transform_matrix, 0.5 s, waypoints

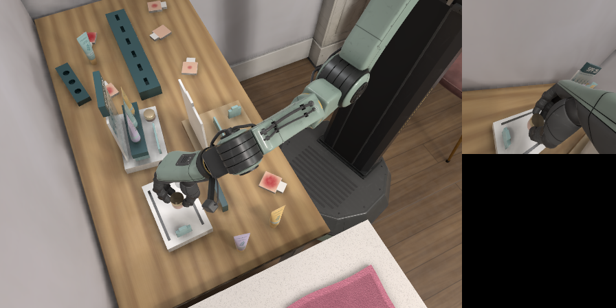R 724 -85 131, 17 4 -98, 40 -91 3, 25, tips 19 33 149, 31 77 150, 8 77 150, -13 51 67. Base. Camera 852 240 934, -33 -35 -88, -74 68 0
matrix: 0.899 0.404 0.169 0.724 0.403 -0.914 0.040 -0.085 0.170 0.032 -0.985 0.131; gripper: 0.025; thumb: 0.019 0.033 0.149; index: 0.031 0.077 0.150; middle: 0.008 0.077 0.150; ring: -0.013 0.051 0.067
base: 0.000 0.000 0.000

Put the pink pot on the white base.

matrix: 0.988 0.018 0.154 0.675 0.023 -0.999 -0.034 -0.147 0.153 0.037 -0.988 0.084; gripper: 0.010; thumb: 0.021 0.045 0.146; index: 0.030 0.072 0.149; middle: 0.008 0.070 0.148
